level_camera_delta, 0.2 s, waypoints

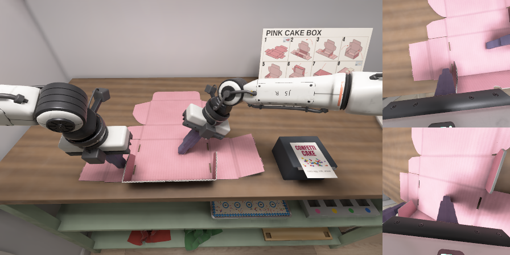R -29 466 353, -51 86 -2, 86 51 3, 0. L -199 427 275, 0 97 24, 100 -1 3, 0. Base. Head 0 46. Camera 1343, 0 72 70, 100 0 0

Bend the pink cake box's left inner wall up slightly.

R501508500500500498501 L456503507500500501540 B500500500 E500499
